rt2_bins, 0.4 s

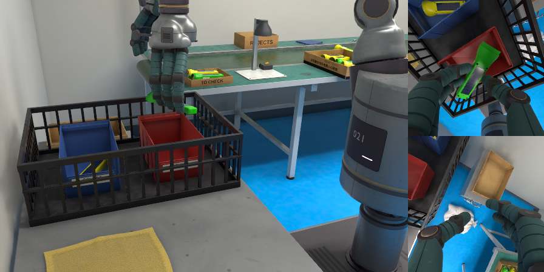R 729 -515 1029, 32 -15 -94, 41 -87 27, 56, tips 0 -28 232, 37 36 235, 0 56 235, -37 86 235. L 733 -198 968, 3 6 -100, -51 -85 -6, 43, tips 0 30 238, 37 -21 235, 0 -42 237, -37 -86 235. Camera 1023 834 1318, -32 -85 -41, -94 34 1

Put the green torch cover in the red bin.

0 127 128 128 128 128 128 184 128 128 128 128 128 128 128 128 128 128 128 128 128 119 123 129 130 128 219 128 128 128 128 128 128 128 128 128 128 128 128
